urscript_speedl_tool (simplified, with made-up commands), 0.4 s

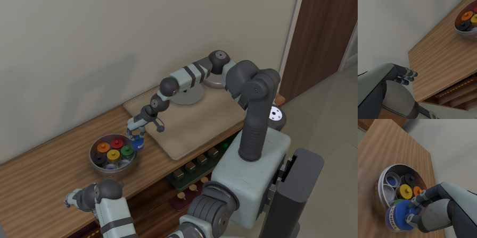R -163 1177 989, 0 100 0, -100 0 -7, 7, tips 13 29 104, 20 48 106, 5 48 105, -8 36 46. L -285 1069 615, 0 100 -1, 82 -1 -58, 81, tips 13 10 103, 18 -89 104, 3 -89 105, -11 -90 102. Base. Camera 1310, 0 73 68, 100 0 0

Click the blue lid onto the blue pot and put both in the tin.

right: speedl(in_tool([0.112, 0.204, 0.001, 0.02, 0.01, -0.04]), a=5)
right: rq_move(255)
right: set_thumb([0.000, 0.000, 0.000])
right: set_index([0.000, 0.000, 0.000])
right: set_middle([0.000, 0.000, 0.000])
right: set_ring([0.000, 0.000, 0.000])
left: speedl(in_tool([-0.001, 0.000, 0.000, 0.00, 0.00, 0.00]), a=5)
left: rq_move(0)
left: set_thumb([0.000, 0.000, 0.000])
left: set_index([0.000, 0.000, 0.000])
left: set_middle([0.000, 0.000, 0.000])
left: set_ring([0.000, 0.000, 0.000])
set_base([0.000, 0.000, 0.000])
